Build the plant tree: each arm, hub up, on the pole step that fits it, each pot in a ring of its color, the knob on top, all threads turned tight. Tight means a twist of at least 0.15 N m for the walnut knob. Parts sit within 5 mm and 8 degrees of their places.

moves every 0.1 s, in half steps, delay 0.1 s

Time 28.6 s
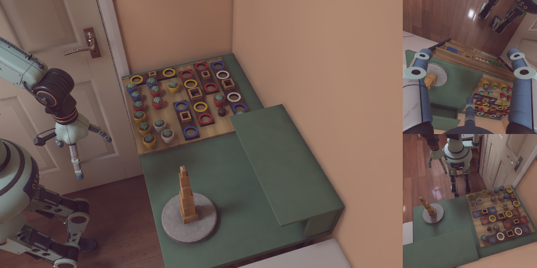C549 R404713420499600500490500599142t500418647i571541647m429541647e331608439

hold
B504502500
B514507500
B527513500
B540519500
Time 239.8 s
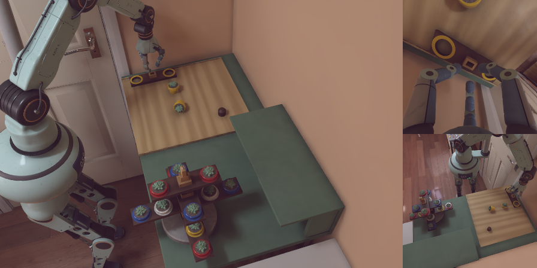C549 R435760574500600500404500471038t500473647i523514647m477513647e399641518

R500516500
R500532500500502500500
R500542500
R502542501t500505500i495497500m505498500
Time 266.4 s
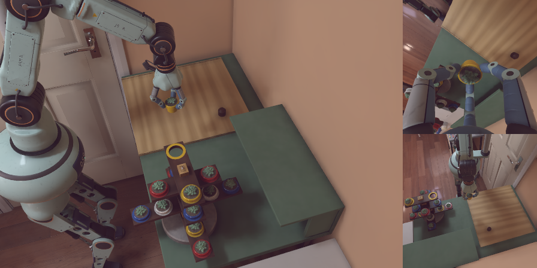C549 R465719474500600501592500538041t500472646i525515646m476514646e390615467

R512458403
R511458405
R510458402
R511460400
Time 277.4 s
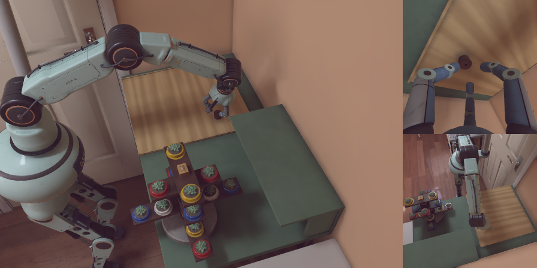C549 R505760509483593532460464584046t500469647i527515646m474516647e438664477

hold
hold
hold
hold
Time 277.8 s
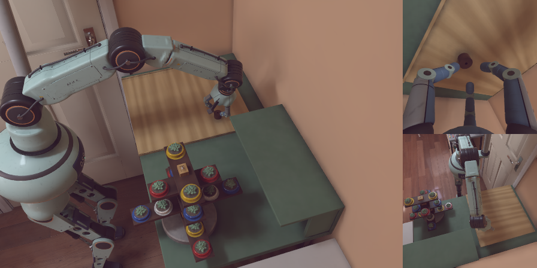C549 R505762510483593533459463583046t500469647i527515646m474516647e438666477

R498510499
R497522498
R497534498
R499540497t500507500i495497500m506496500
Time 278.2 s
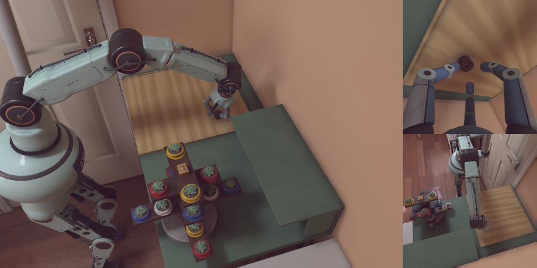C549 R505765510483593533459463583046t500469647i527515646m474516647e439667477

R498534499t500505500i497498500m503498500
R500522500t500506498i493496498m507496497
R500512500t500505500i496498500m505497500
R500504500i496498500
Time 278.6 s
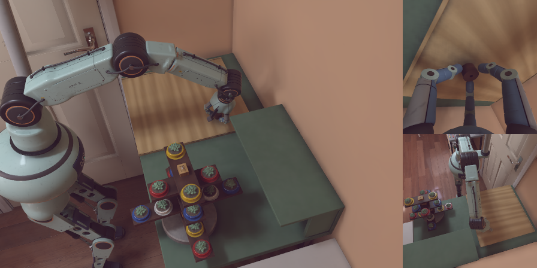C549 R505771510483593533459463583033t500476646i522512646m479512646e440671477

Rt500503501
Rt500502499i498499499m503498498
Rt500507497i491495496m510494495
Rt500513494i484491492m517490491
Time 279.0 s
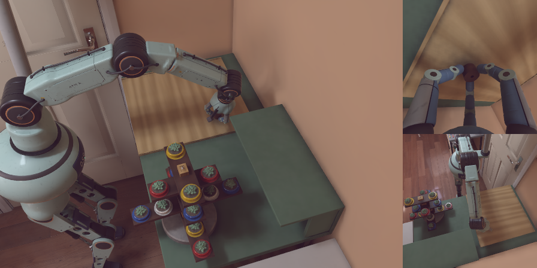C549 R505771510483593533459463583029t500478647i520512646m481511647e440671477

Rt500514493i482490490m518490490
R498492503495500497500i482490491
R496482507487500494500m517491491
R491482511476500489500
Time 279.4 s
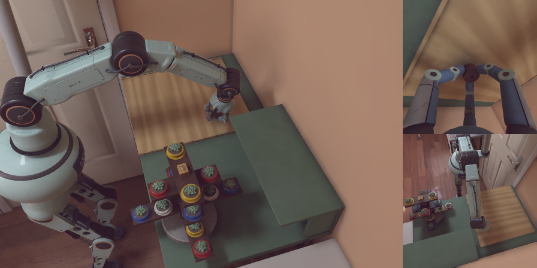C549 R504770510485594531458466584026t500480646i519511645m482510646e440670478

R487490513469500485500
R486492515467500484500
R485494516466500483500
R488496516466500483500
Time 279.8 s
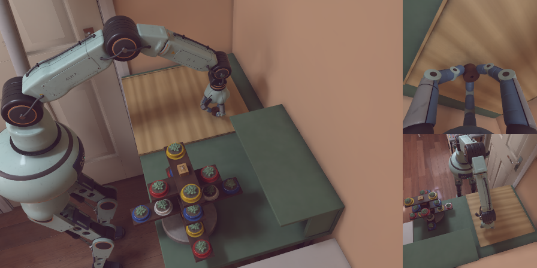C549 R502768512496599509456490589026t500480646i519510645m483510646e435661485

R488498516465500485500
R485500516465500485500
R483500515466500483500
R486502515467500484500
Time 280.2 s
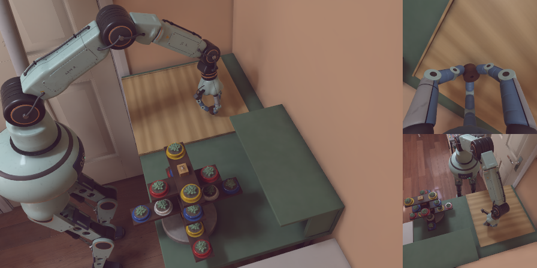C549 R499768515508598483457518588026t500480646i519510645m483510646e430658494

R486504515465500485500
R486506515465500485500
R486508515466500483500
R486508515466500483500
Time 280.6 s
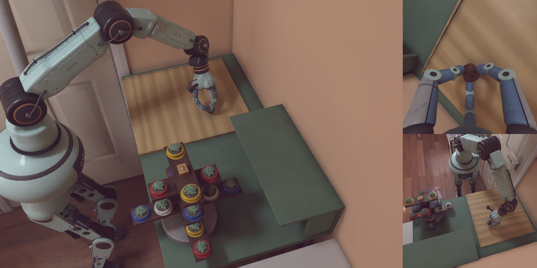C549 R497768517520589460460545580026t500480646i519510645m483510646e426660504

R487508513466500483500
R487508513466500483500
R485508512465500485500
R485510512465500485500
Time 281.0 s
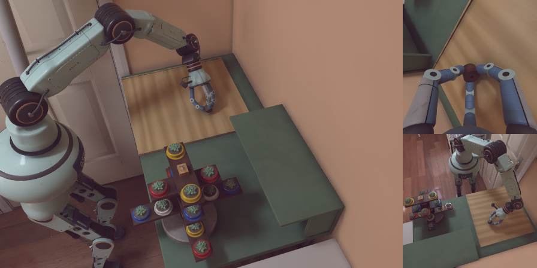C549 R494769520530573439468568566026t500480646i519510645m483510646e424667514

R488512511466500483500
R488512511467500484500
R489512510469500485500
R492508505480500490500
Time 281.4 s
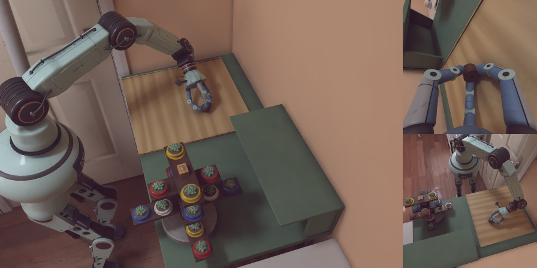C549 R492771522538550422478587545026t500480646i519510645m483510646e421683524

hold
R500500500498500499500
hold
hold
